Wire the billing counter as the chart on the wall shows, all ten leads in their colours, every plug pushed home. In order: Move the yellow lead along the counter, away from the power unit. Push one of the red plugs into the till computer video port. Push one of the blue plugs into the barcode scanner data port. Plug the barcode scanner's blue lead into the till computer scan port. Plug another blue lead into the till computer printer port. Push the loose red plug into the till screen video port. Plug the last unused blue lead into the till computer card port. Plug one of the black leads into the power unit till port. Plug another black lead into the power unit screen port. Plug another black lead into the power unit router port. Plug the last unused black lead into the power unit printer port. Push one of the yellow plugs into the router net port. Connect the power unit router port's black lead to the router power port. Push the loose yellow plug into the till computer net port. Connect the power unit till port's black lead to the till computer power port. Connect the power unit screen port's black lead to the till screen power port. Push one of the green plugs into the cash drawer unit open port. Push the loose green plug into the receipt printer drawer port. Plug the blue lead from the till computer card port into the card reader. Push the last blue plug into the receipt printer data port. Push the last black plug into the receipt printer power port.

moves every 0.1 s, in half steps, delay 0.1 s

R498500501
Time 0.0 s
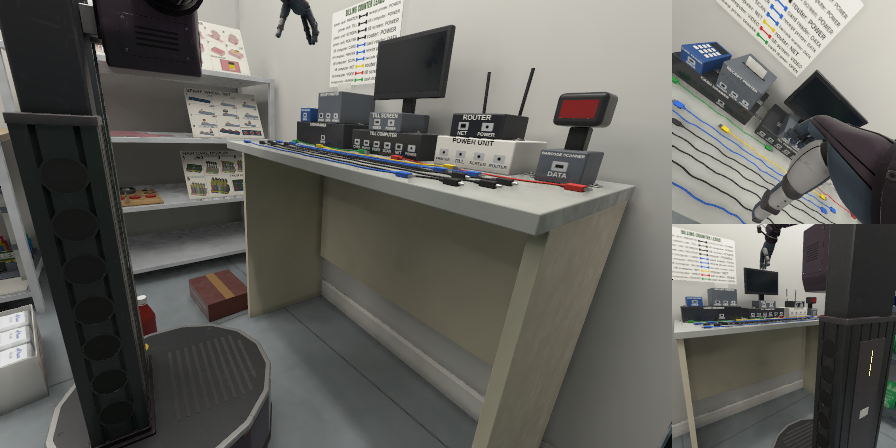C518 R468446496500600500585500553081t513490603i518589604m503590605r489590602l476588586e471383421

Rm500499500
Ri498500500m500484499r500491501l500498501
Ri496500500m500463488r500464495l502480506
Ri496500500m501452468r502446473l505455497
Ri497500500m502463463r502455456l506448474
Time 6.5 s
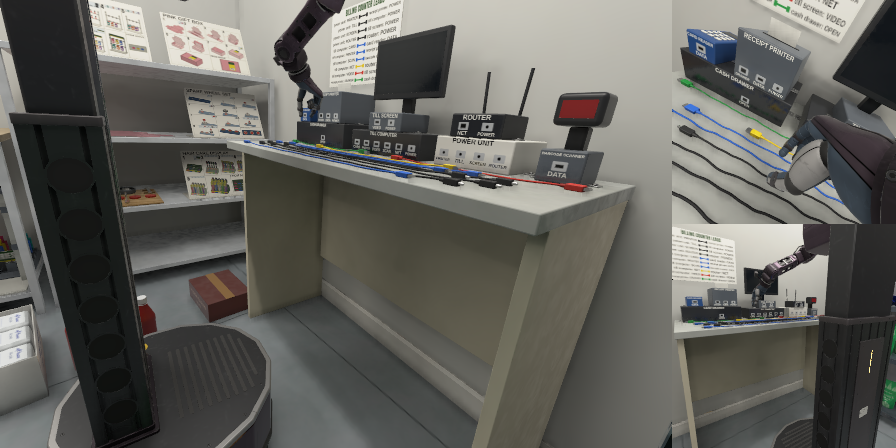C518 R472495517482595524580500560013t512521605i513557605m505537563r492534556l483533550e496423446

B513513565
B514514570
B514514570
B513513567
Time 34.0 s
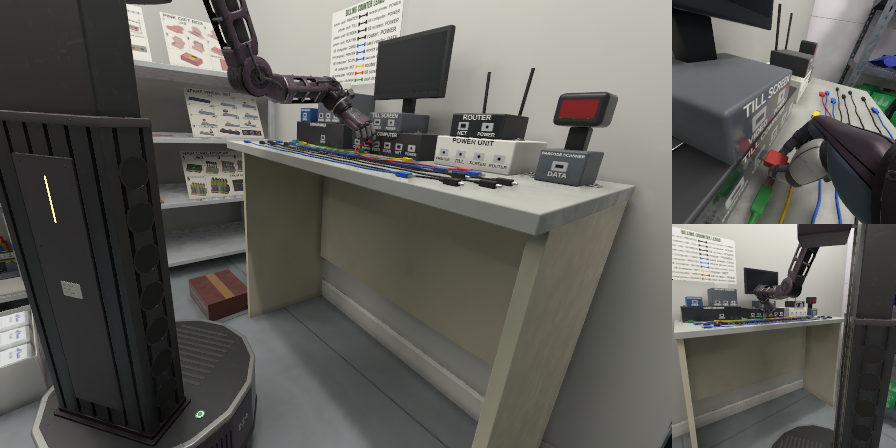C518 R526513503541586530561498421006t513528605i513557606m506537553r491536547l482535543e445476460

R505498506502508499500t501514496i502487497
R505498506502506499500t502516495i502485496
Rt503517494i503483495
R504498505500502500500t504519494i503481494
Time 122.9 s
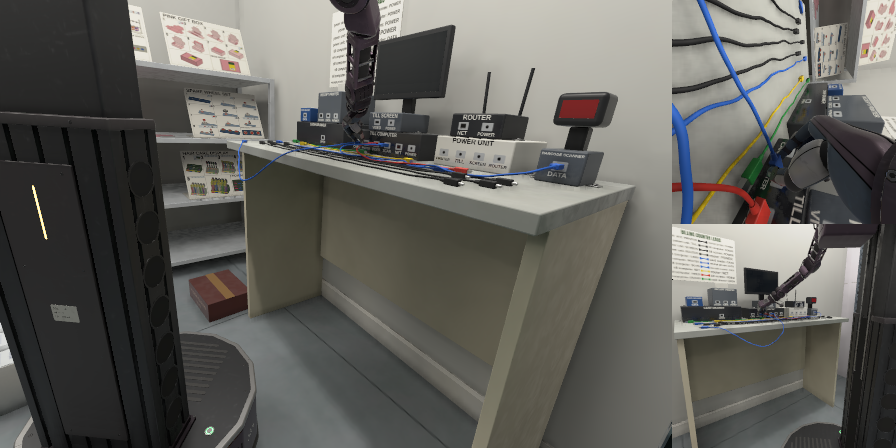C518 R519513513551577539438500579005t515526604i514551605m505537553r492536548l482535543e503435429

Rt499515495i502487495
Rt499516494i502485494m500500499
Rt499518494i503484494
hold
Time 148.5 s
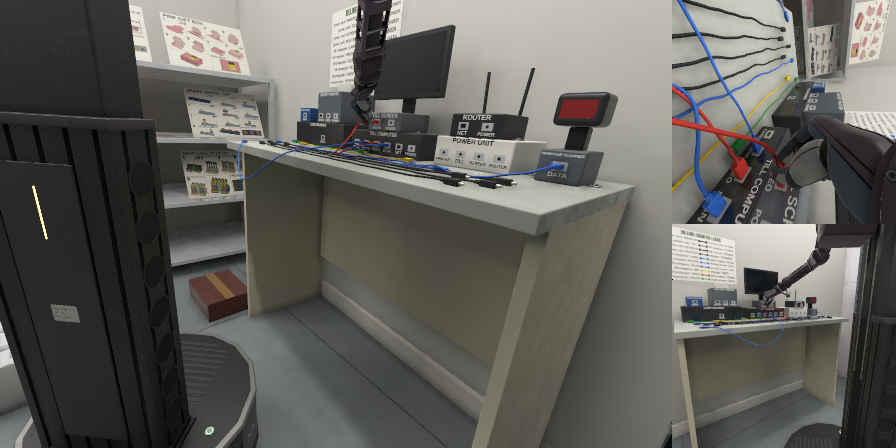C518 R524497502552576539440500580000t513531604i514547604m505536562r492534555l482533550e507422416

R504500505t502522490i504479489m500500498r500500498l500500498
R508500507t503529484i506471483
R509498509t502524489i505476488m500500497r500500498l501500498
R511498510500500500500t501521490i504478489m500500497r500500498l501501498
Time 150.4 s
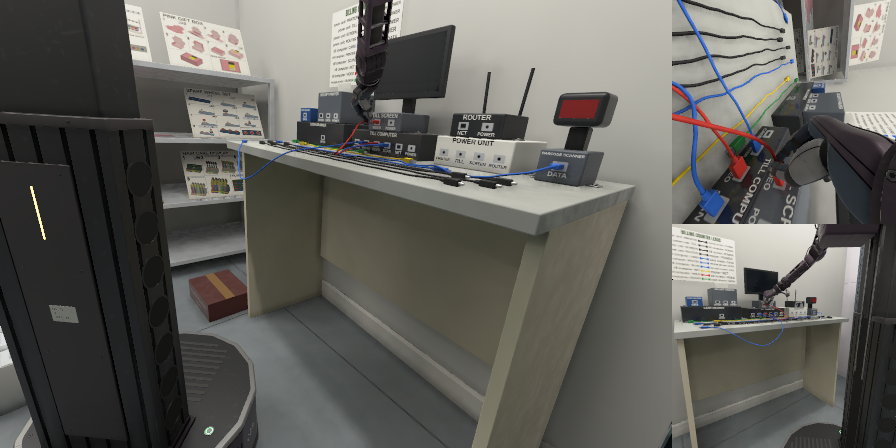C518 R524497503550577540437500578000t516532604i515547604m505537555r492535549l482534544e509416421

R484478490502500499500t496487501i498512501m500500503
R476474487502504499500t498493500i498509500m500500502l500500503
R472472478502512499500t500498500i500503500m500500502r500500502l500500501e502428532
R470472463500524500500i500499500m500500502l500500501
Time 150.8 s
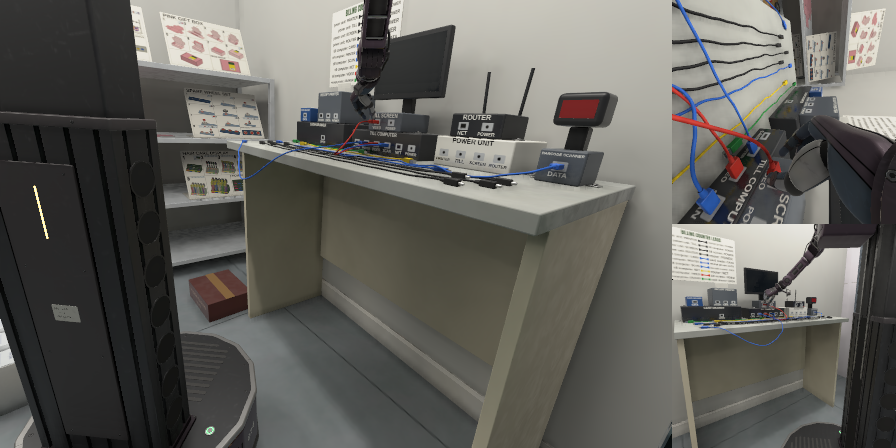C518 R522493501550577540438500578016t512520605i512560605m505536559r492534553l483533549e509405424

R473478451497532499500i500498500m500500502r500500502
R477482440497540499500m500500502
R480488439499538498500m500500502e488456536
R484492448500530500500e492474521
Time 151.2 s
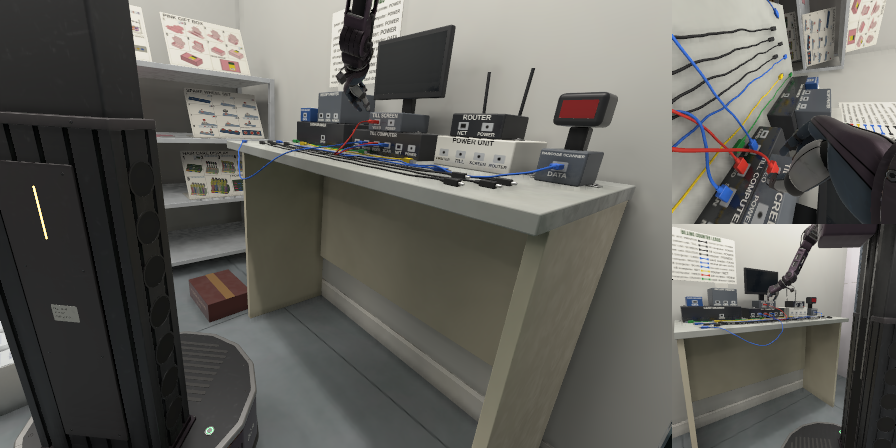C518 R517489490558577528456500590015t513520605i513559605m505536561r492534555l482533550e507391433

R488494466500520500500
hold
hold
R498500501
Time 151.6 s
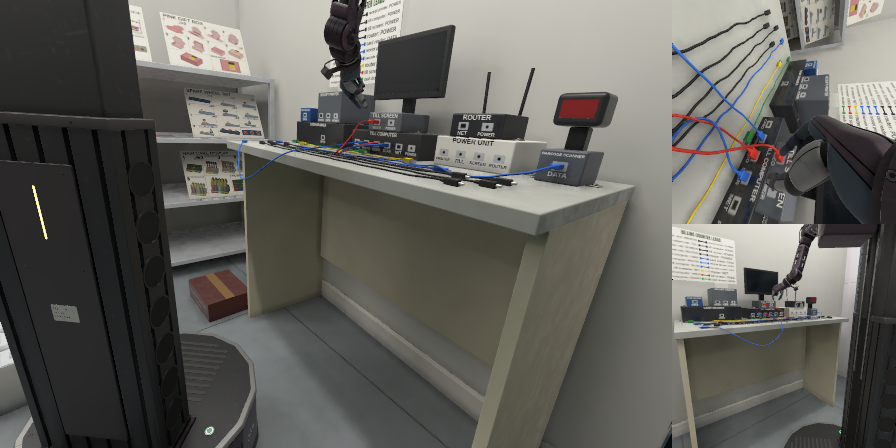C518 R516488484561576521467500595015t513520605i513559605m505536562r492534555l482533550e506389434

hold
hold
B503502507
B509506521
B516510538
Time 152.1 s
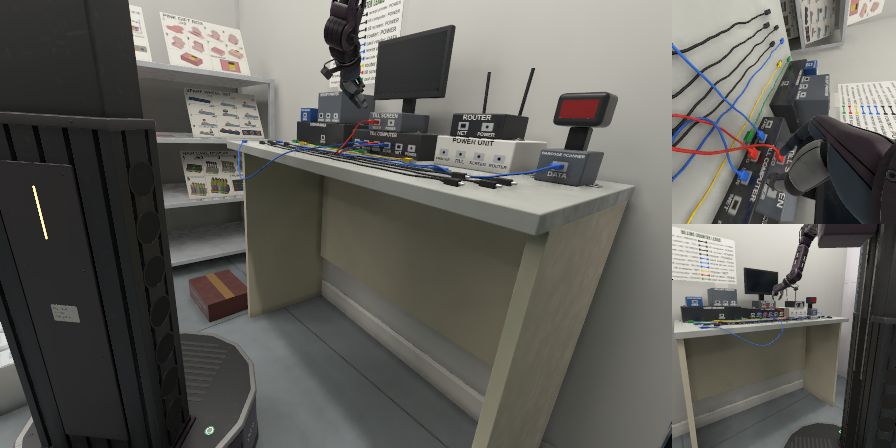C518 R515488485561577521467500594015t513520605i513559605m505536562r492534555l482533550e506389435

B521515552
R494500507 B526518562
B527519565
B527519566
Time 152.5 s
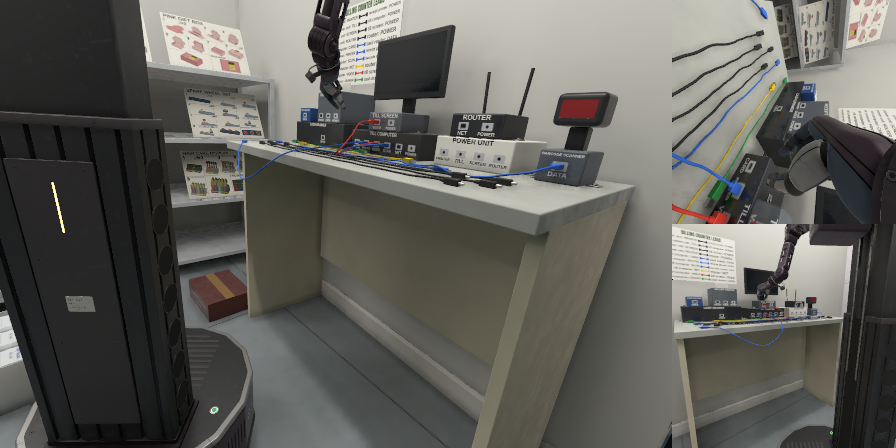C518 R493488516556577531451500587015t513520605i513559605m505536562r492534555l482533550e490389469

B524518560
B521515550
B515510536
B508505520
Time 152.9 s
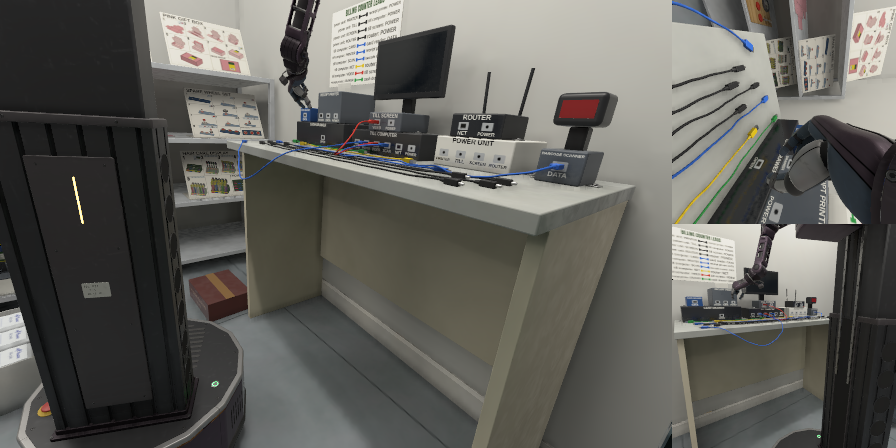C518 R469488540551576539438501579015t513520605i513559605m505536562r492534555l482533550e477389489

hold
hold
hold
hold
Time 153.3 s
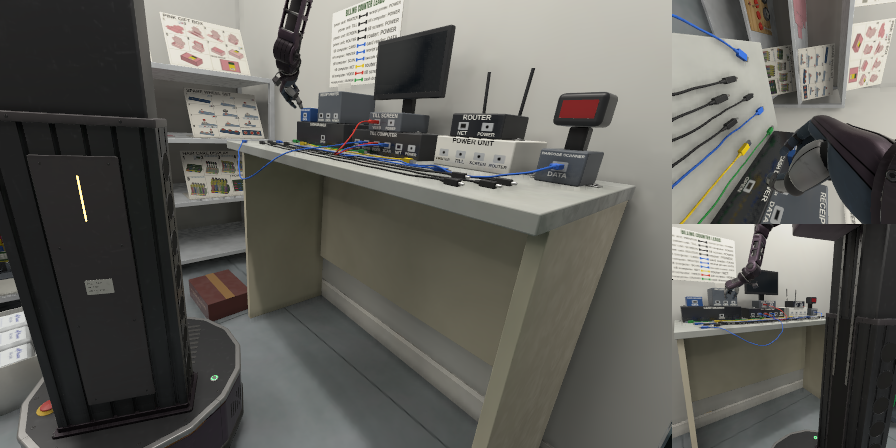C518 R464488544549577541436500577015t513520605i513559605m505536562r492534555l482533550e473389494

hold
hold
hold
hold
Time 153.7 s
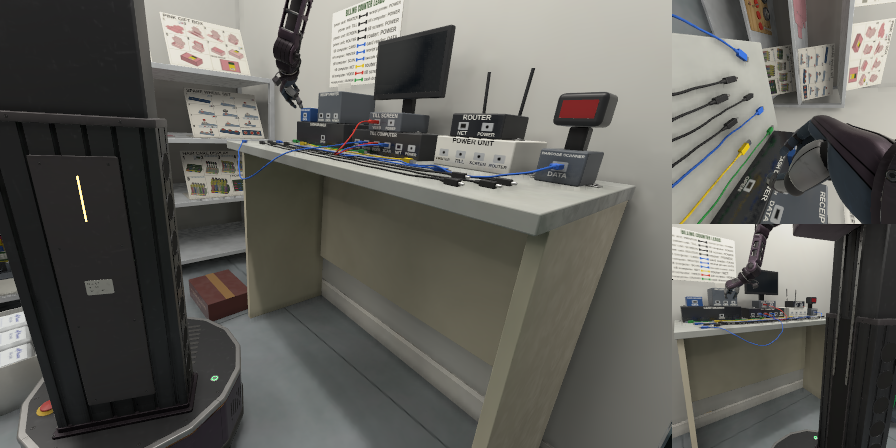C518 R464488544549577541436500577015t513520605i513559605m505536562r492534555l482533550e473389494

hold
hold
hold
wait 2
R507498488500504500500
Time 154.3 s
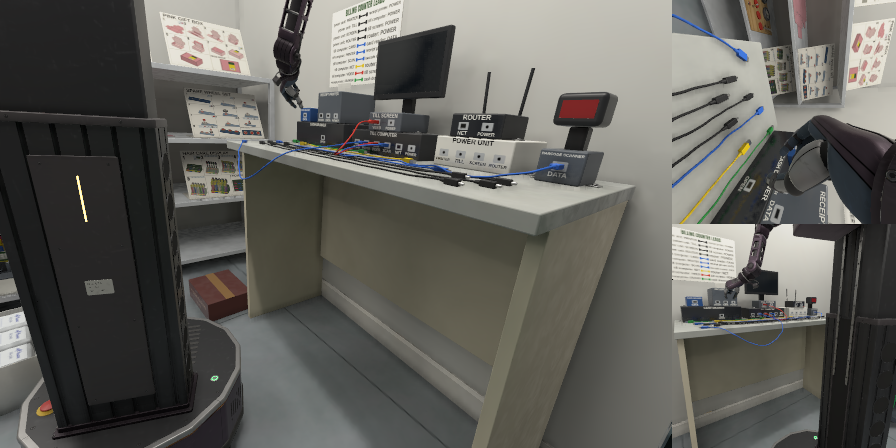C518 R464488544549577541436500577015t513520605i513559605m505536562r492534555l482533550e473389494

R520500471500510500500
R539500446500520500500
R554500426500526500500
R563500413500532500500
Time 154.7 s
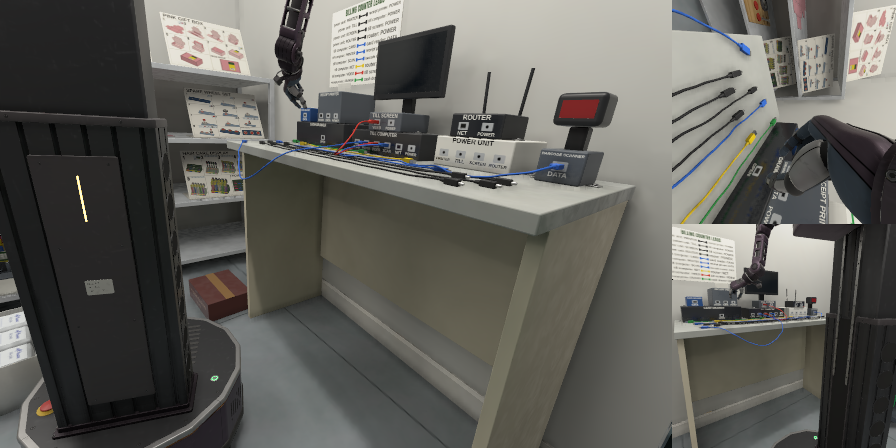C518 R469488537553577537443500582015t513520605i513559605m505536562r492534555l482533550e473388493

R566500410499532498500
R567500411499534498500
R569502411499534498500
R569502411500534500500
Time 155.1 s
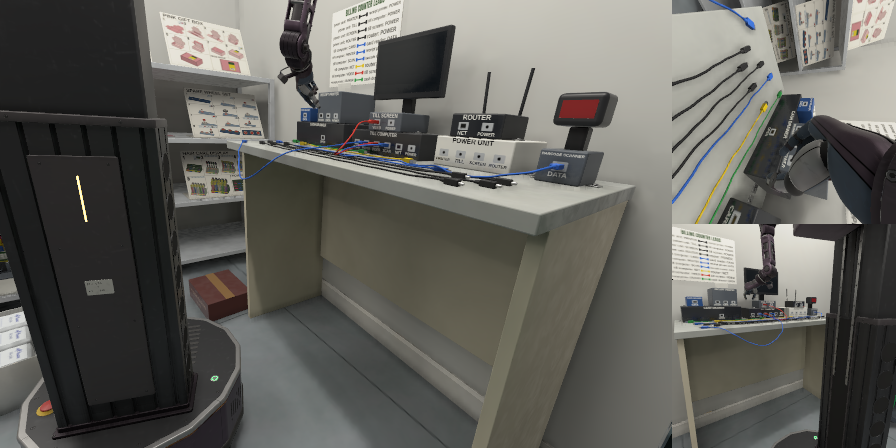C518 R483488519559577524462500592015t513520605i513559605m505536562r492534555l482533550e473387491

R569502411499532498500
R567500411499532498500
R567500411499534498500
R569500411499534498500
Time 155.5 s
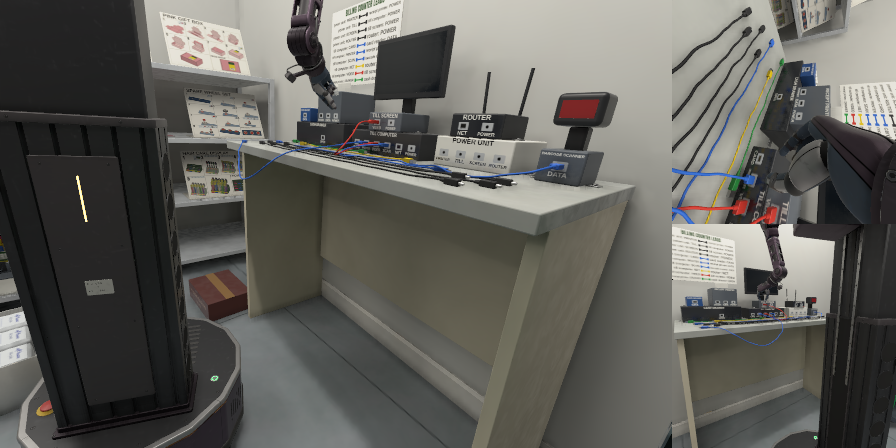C518 R499489499563577509486500599015t513520605i513559605m505536562r492534555l482533550e475389489

R569500411499534498500
R567502411500532500500
R567500411500532500500
R568500413499532498500
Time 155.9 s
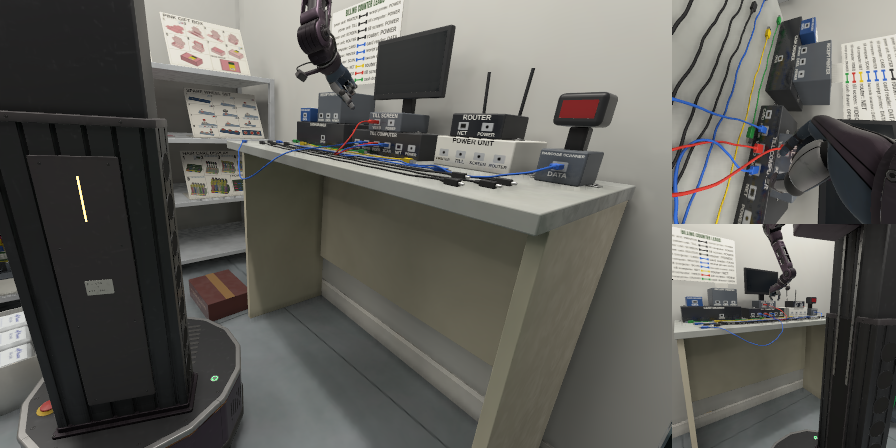C518 R511489484564577497505500600015t513520605i513559605m505536562r492534555l482533550e477392487

R569500412499534498500
R569500411499534498500
R567500411499534498500
R567500411499532498500
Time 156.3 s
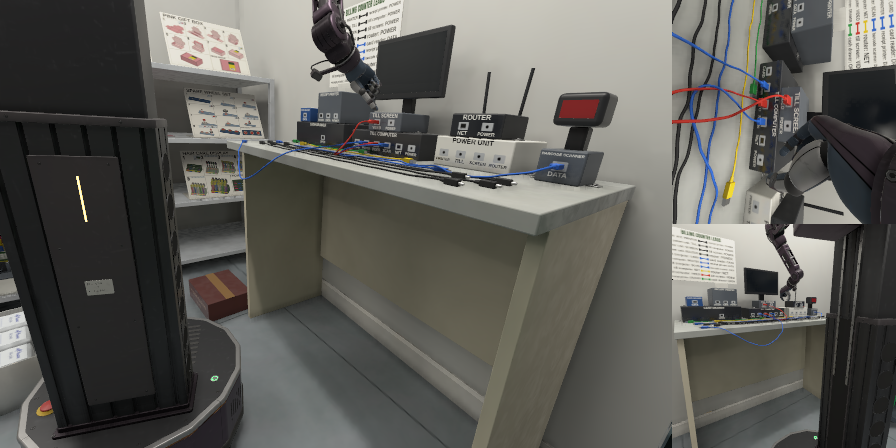C518 R527489464561577481530500595015t513520605i513559605m505536562r492534555l482533550e480399482

R568500413499532498500
R568500413499532498500
R569500412499534498500
R566506414500534500500
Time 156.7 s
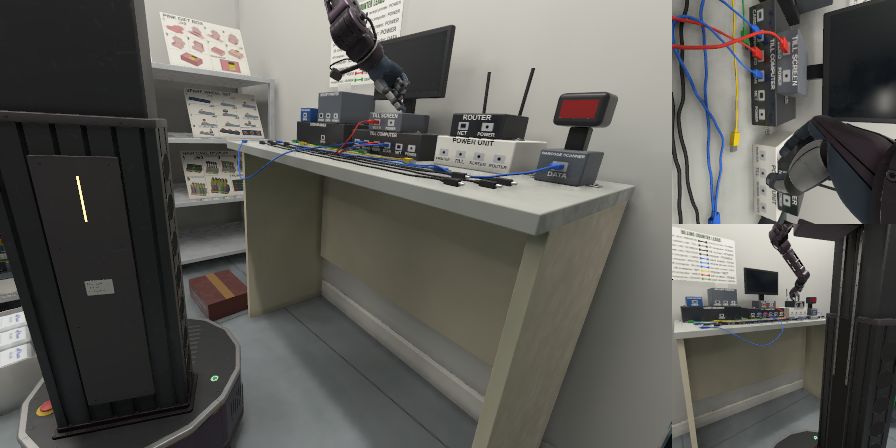C518 R539489448557577470547500588015t513520605i513559605m505536562r492534555l482533550e481404479

R562516420500534500500
R551540434499534498500
R541566450499532498500
R531590461499532498500
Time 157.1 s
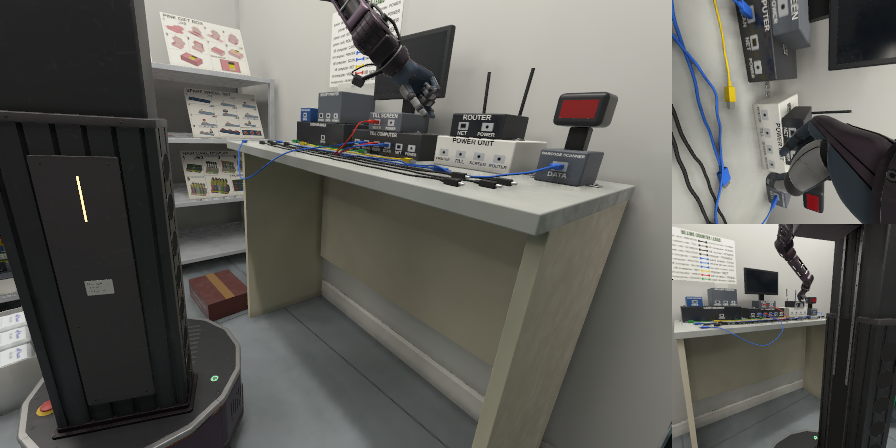C518 R551495433548577458566500575015t513520605i513559605m505536562r492534555l482533550e483414471

R525594468497530499500
R516580477497526499500
R509554487499518498500
R502528495
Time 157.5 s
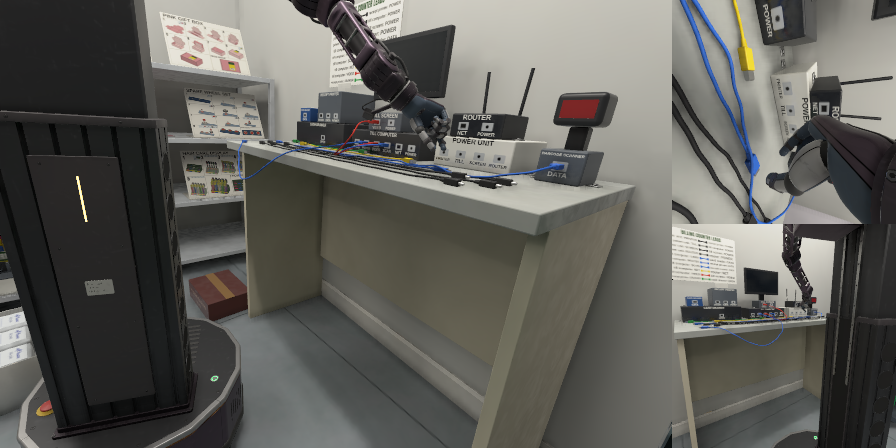C518 R556512426539576449579500561015t513520605i513559605m505536562r492534555l482533550e480432459

R497512499500504500500
hold
hold
hold
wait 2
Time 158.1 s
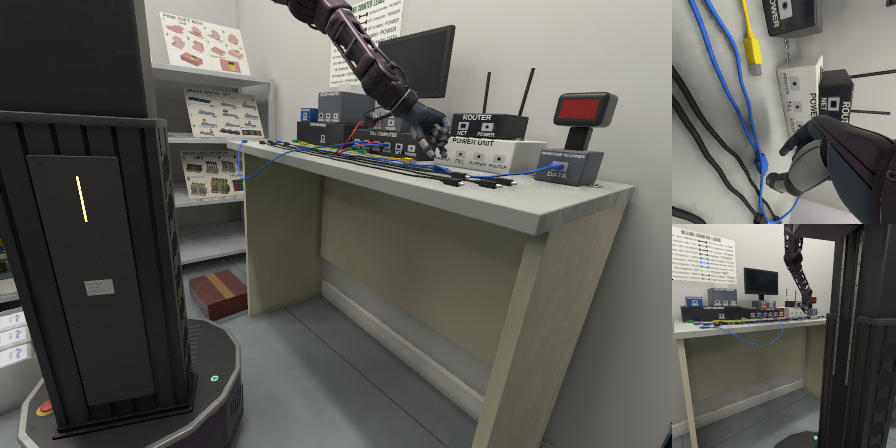C518 R556514426538577448580500560015t513520605i513559605m505536562r492534555l482533550e480433458

hold
hold
R497496504
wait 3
R492482506
R485468511500498500500
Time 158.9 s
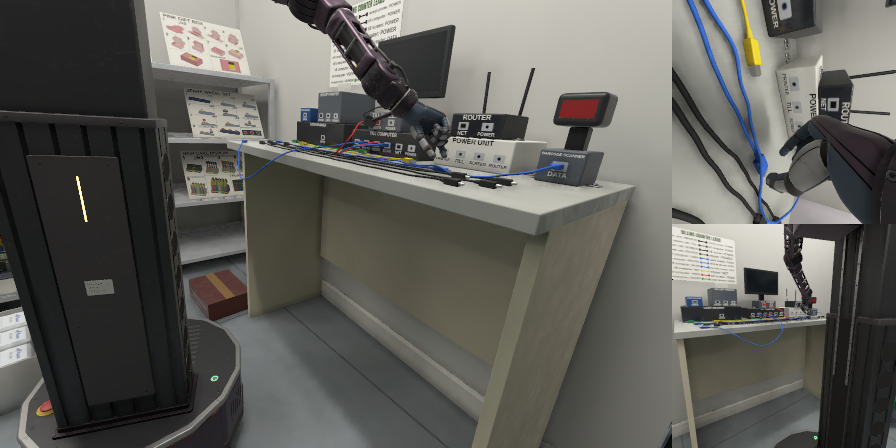C518 R556514426538577448580500560015t513520605i513559605m505536562r492534555l482533550e480433458

R470458530498490501500
R453458546495480503500
R437464565494470505500
R428472578492464506500
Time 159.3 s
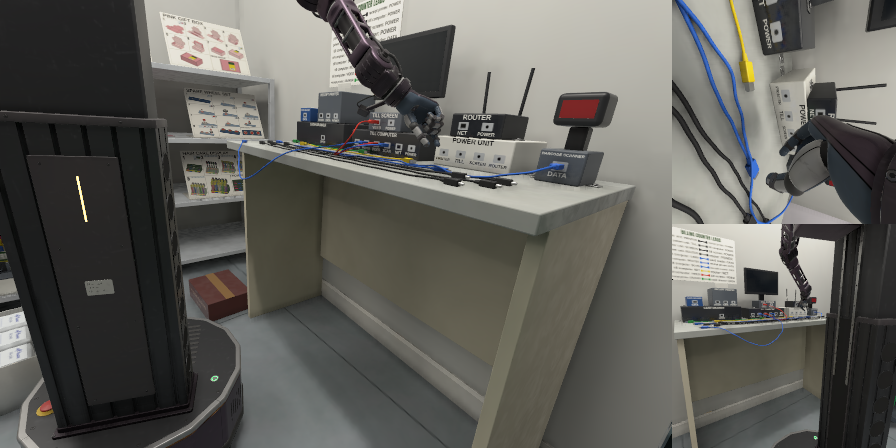C518 R550506433542576450575502567015t513520605i513559605m505536562r492534555l482533550e482420469

R424478584493460508500
R424480584493460508500
R423480585493458508500
R423480585491458509500
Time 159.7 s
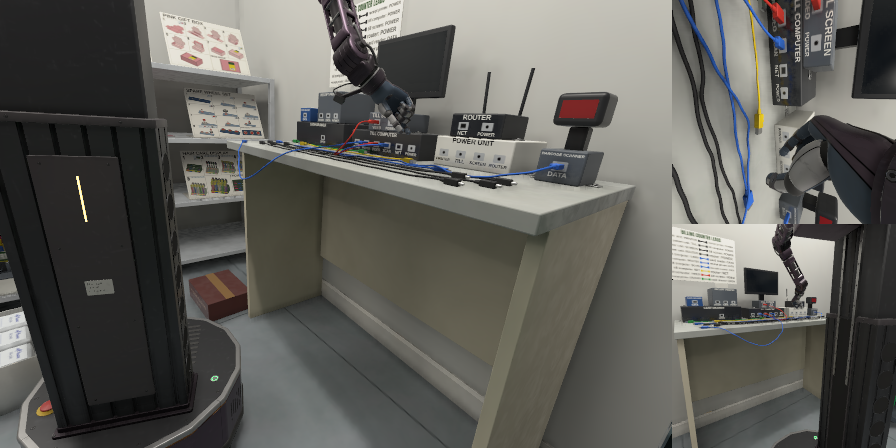C518 R538502446550575457558508581015t513520605i513559605m505536562r492534555l482533550e482411475

R423482587493458508500
R428482582492460506500
R439484568494466505500
R455488550495476504500
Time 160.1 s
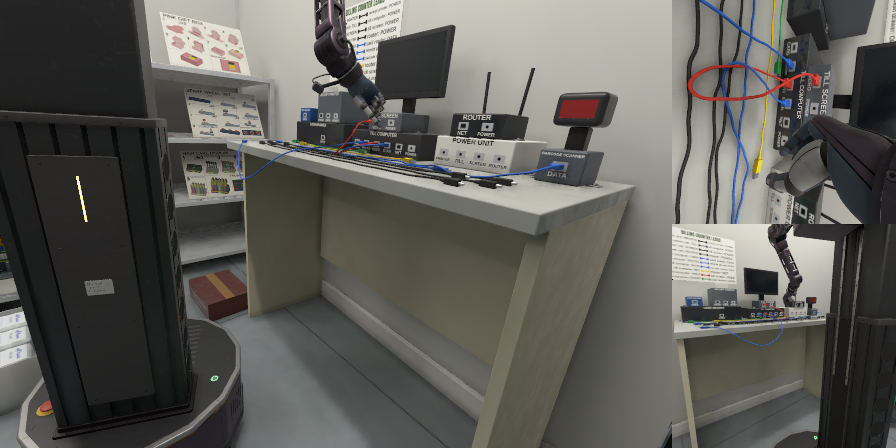C518 R524498463557575468533515593015t513520605i513559605m505536562r492534555l482533550e480401481

R473494528497486504500
hold
hold
R498500501
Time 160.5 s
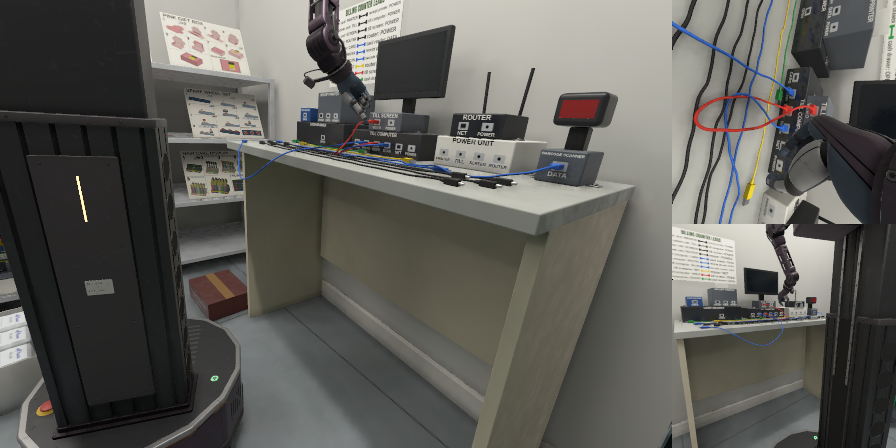C518 R518497469559576472521518596015t513520605i513559605m505536562r492534555l482533550e479397483

hold
B500499498
B498497491
B496494480
B495490469
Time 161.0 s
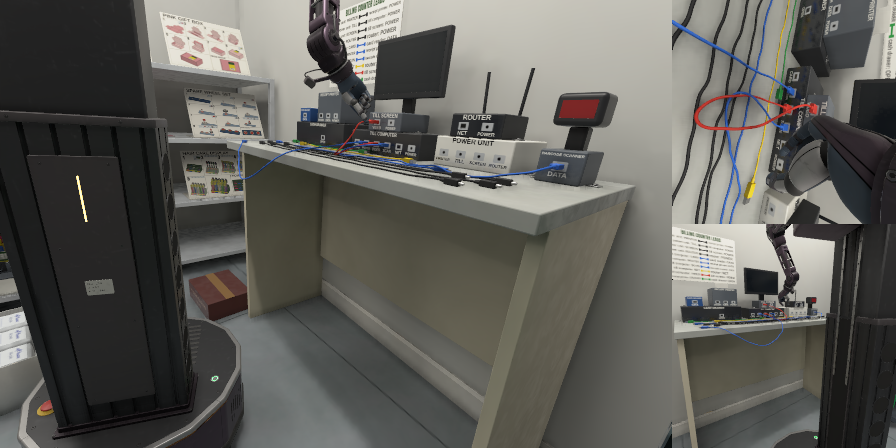C518 R519497467559576471523518596015t513520605i513559605m505536562r492534555l482533550e482397479

B493487459
B491484451
B489482443
B488479435
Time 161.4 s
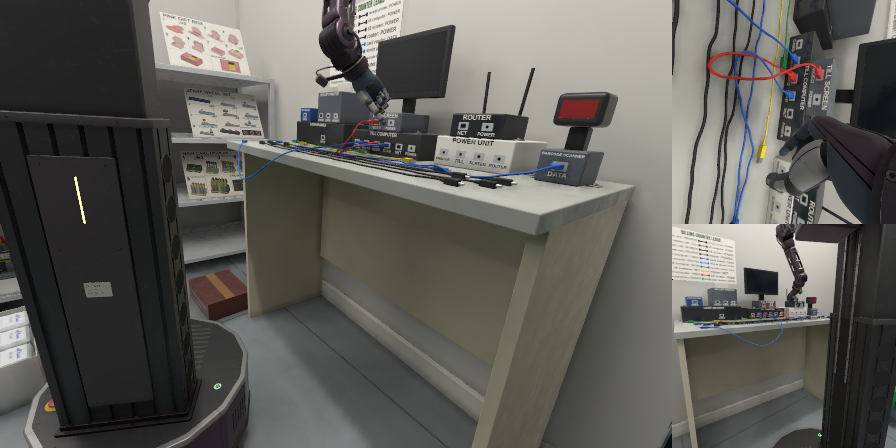C518 R530497446554576464535518592015t513520605i513559605m505536562r492534555l482533550e496397462

B487478429
B486477425
B485476422
B485475421
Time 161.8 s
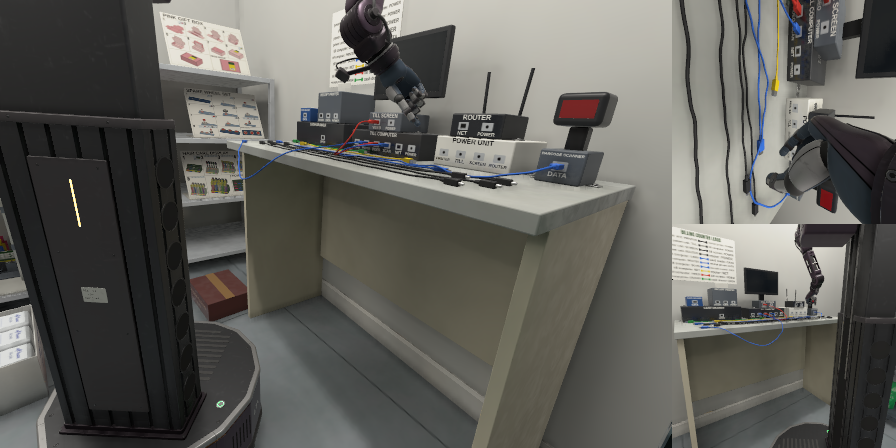C518 R540497414547576454552518583015t513520605i513559605m505536562r492534555l482533550e508397439

B485474419
B485475421
B485476424
B486477427
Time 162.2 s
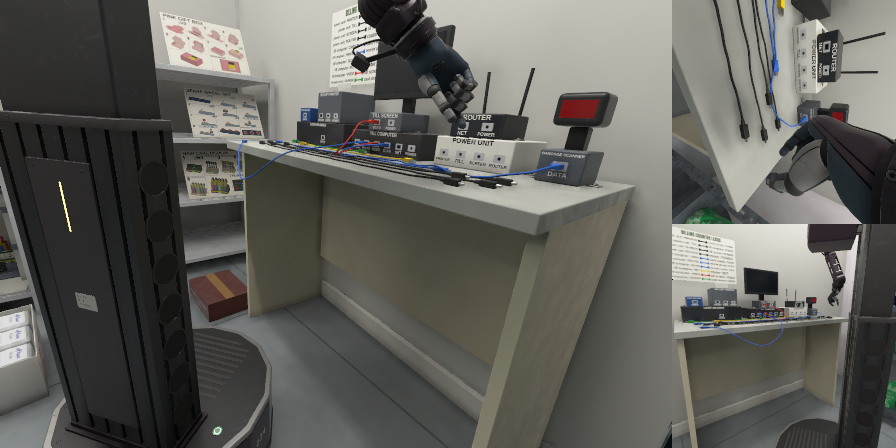C518 R545497366533576444572518567015t513520605i513559605m505536562r492534555l482533550e521397394

B488479434
B489481440
B490483446
B492486455
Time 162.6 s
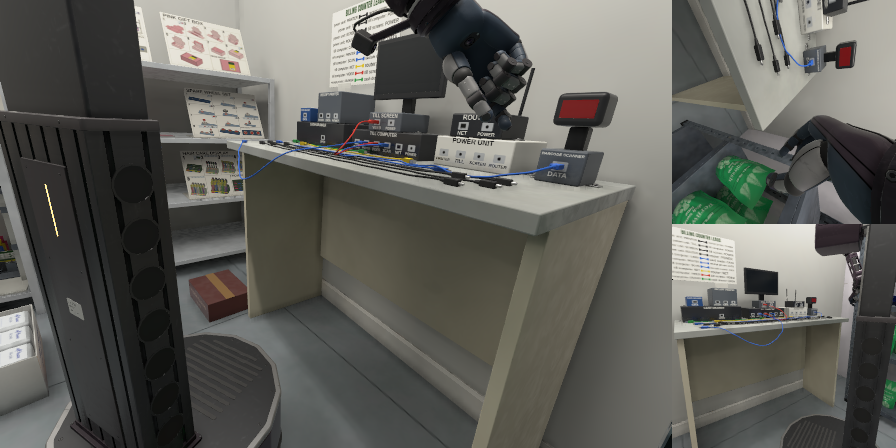C518 R539497331521576439584518551015t513520605i513559605m505536562r492534555l482533550e522397365

B494489466
B496492476
B497495485
hold
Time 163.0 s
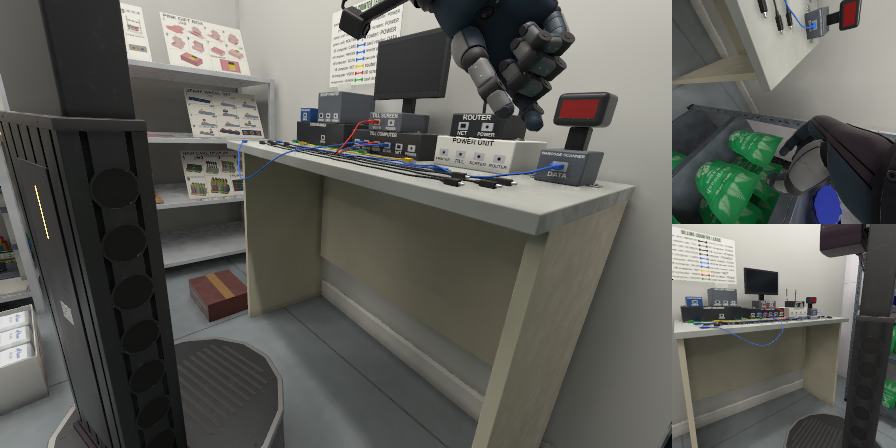C518 R534497314515576437588518543015t513520605i513559605m505536562r492534555l482533550e520397353

hold
hold
hold
hold
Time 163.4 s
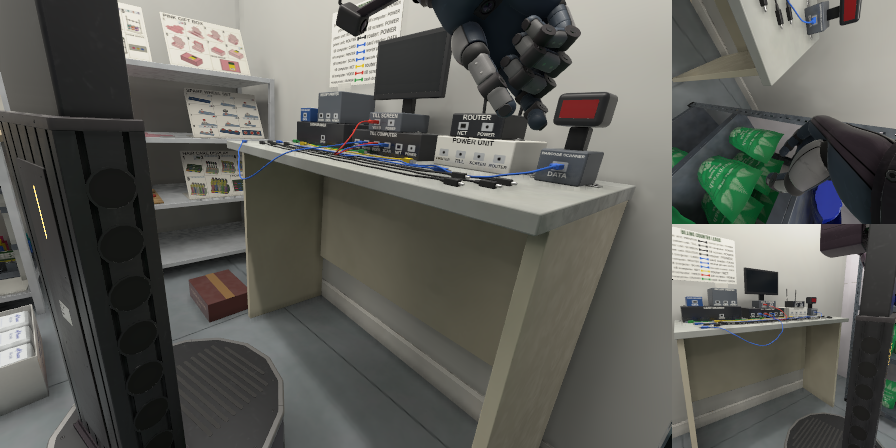C518 R534497314515576437589518543015t513520605i513559605m505536562r492534555l482533550e520397352

hold
hold
hold
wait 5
R498498519503496501500
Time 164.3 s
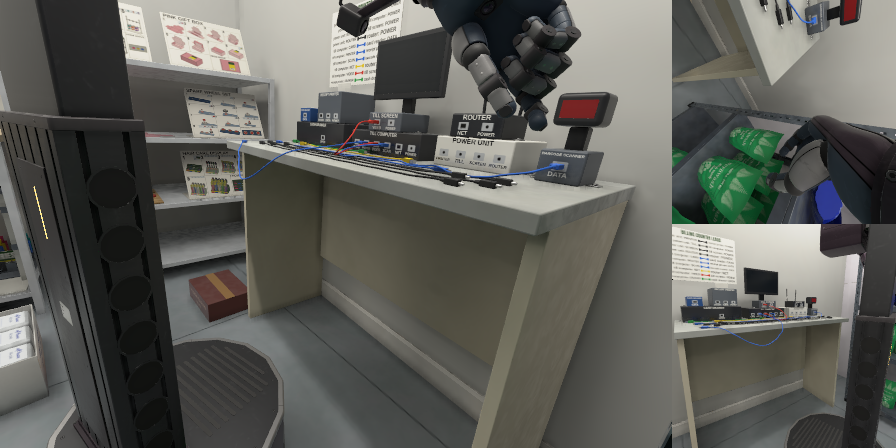C518 R534497314515576437589518543015t513520605i513559605m505536562r492534555l482533550e520397352

R499496540508490503500
R498492572514482507500
R498490596520476510500
R498490614524472513500
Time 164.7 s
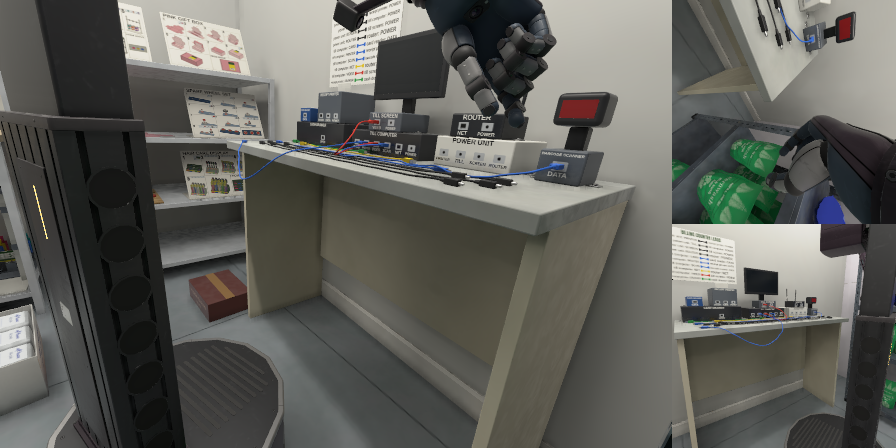C518 R534496323518580443584518551015t513520605i513559605m505536562r492534555l482533550e521394353

R497492616524470513500
R498492618524468513500
R498490618526468512500
R498490618526470512500
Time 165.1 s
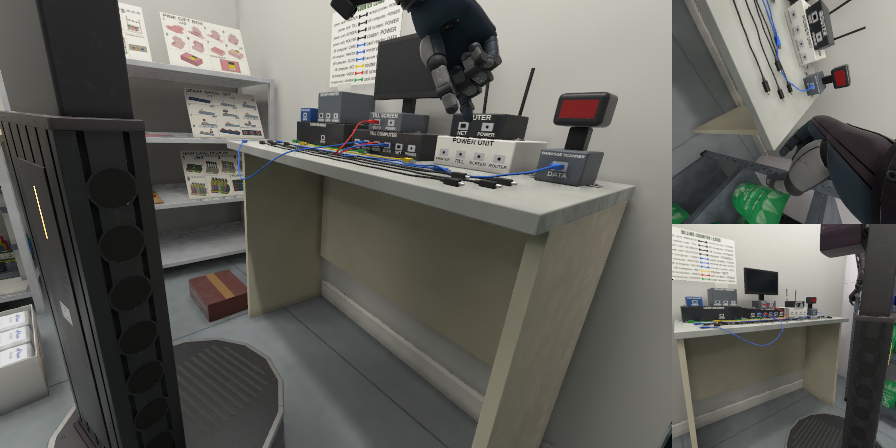C518 R533495346520589460570515569015t513520605i513559605m505536562r492534555l482533550e521388357

R498490618526470512500
R499492620526470514500
R500492619526468514500
R500492617526470512500
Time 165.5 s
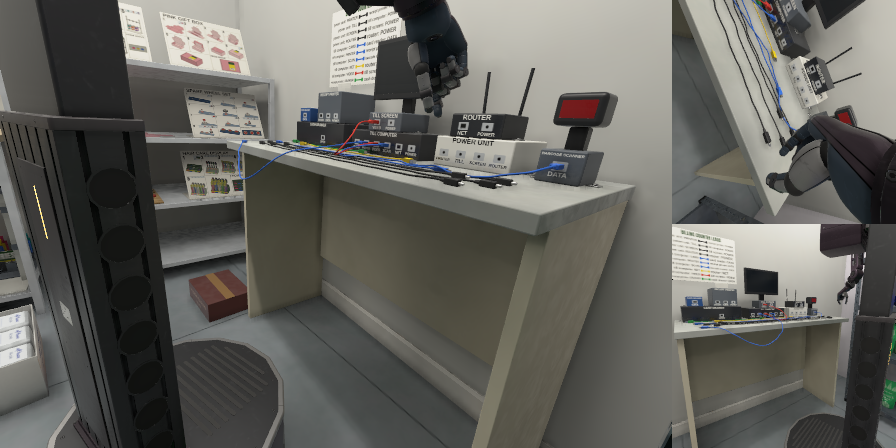C518 R533494369518596480554508584015t513520605i513559605m505536562r492534555l482533550e521383359

R499492620526470512500
R498492618524470513500
R500492617526470512500
R500492617526470512500
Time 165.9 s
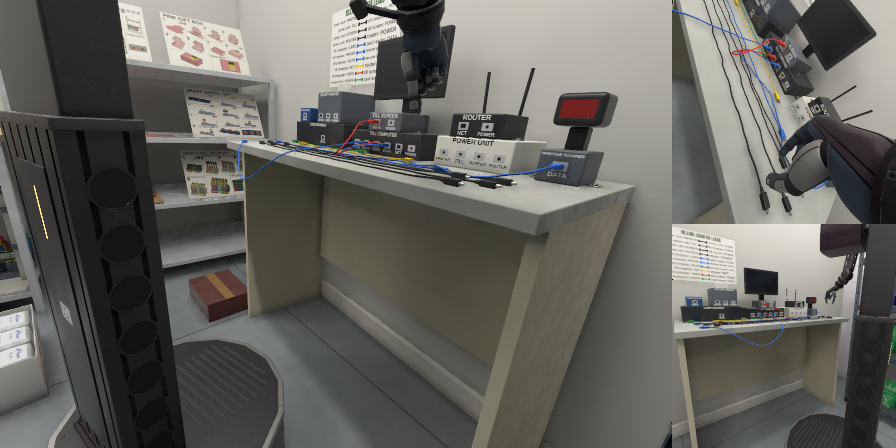C518 R532492395510599501533496594015t513520605i513559605m505536562r492534555l482533550e520385357

R500492617526470512500
R500492617526470512500
R500494613523472511500
R500496590518478509500
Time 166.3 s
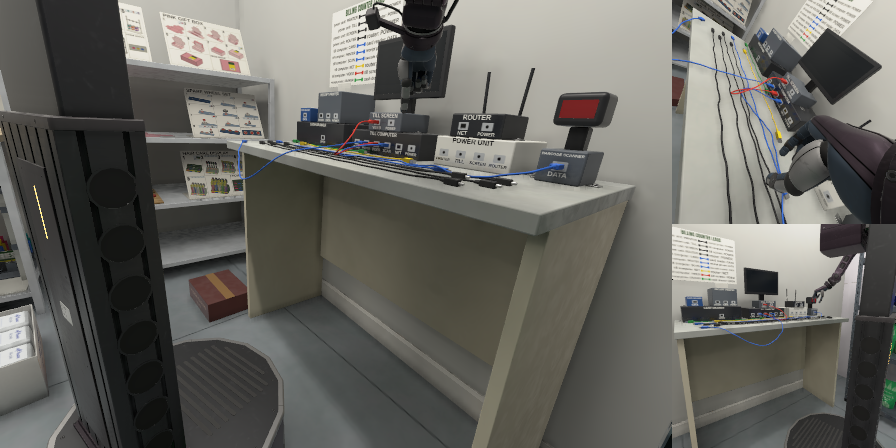C518 R532491416501599517516483597015t513520605i513559605m505536562r492534555l482533550e521392355

R500496562514484507500
R497498530
R497498512
hold
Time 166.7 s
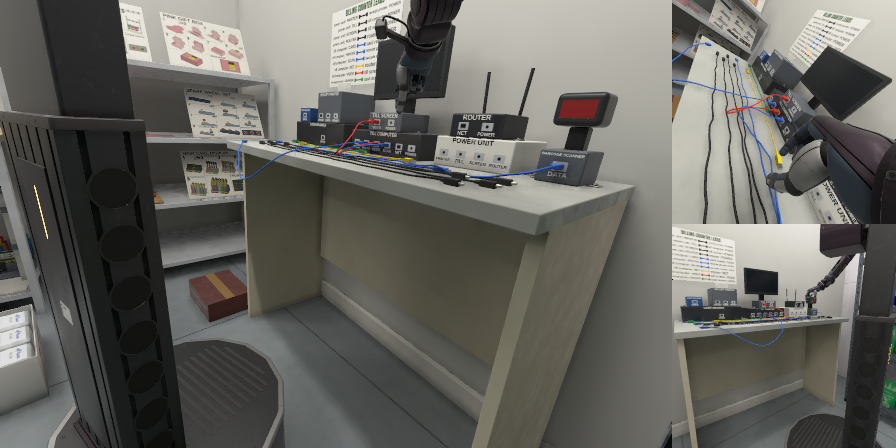C518 R532490427495597524508476597015t513520605i513559605m505536562r492534555l482533550e523400356

hold
hold
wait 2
R495500498
hold
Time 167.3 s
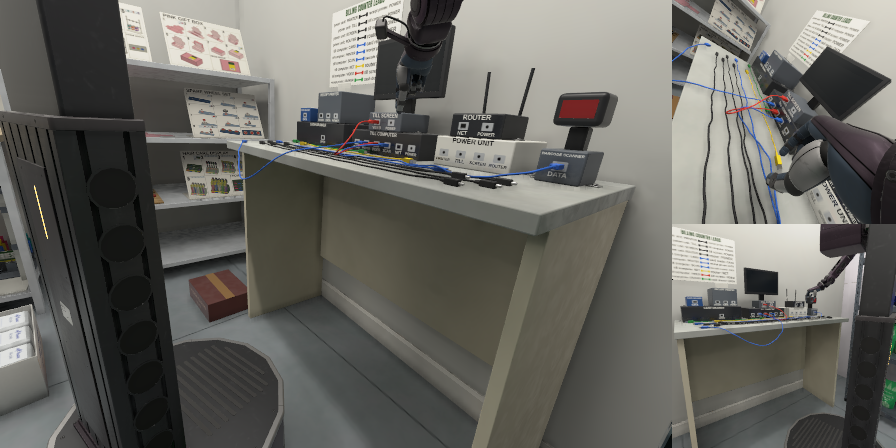C518 R532490427495597524508476597015t513520605i513559605m505536562r492534555l482533550e523401356

hold
R498500501
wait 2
R496500502
R491502504500498500500
R485506509502496499500
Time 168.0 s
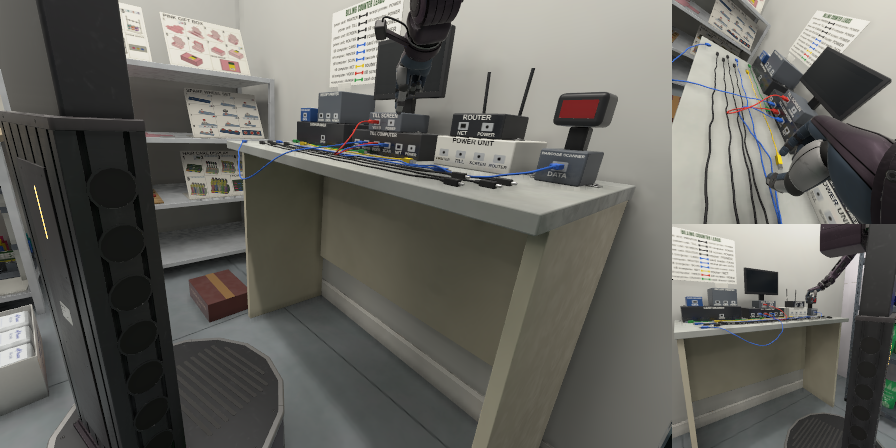C518 R532491426495597524508476597015t513520605i513559605m505536562r492534555l482533550e523401356

R477512517503494496500
R470516525504492494500
R462518531507490490500
R459518539509488487500
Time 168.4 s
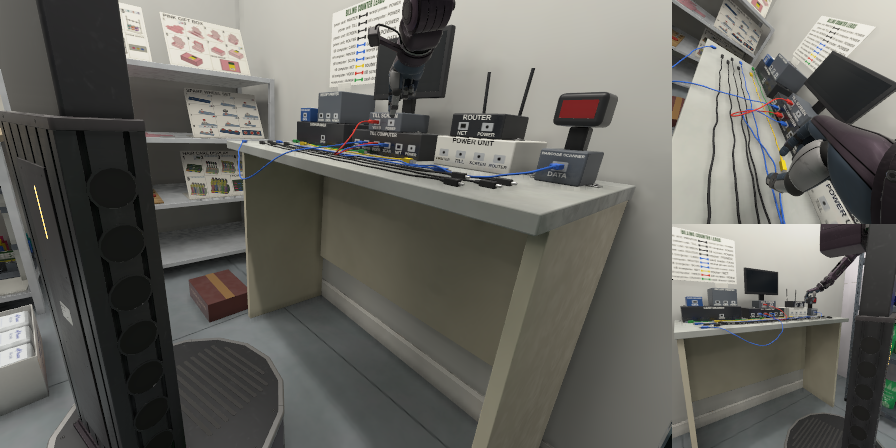C518 R527493430497596526503474597015t513520605i513559605m505536562r492534555l482533550e521409353

R458516548510490484500
R464510555512494479500
R471504556514498474500e451606476
R484496556514504469500e444608484
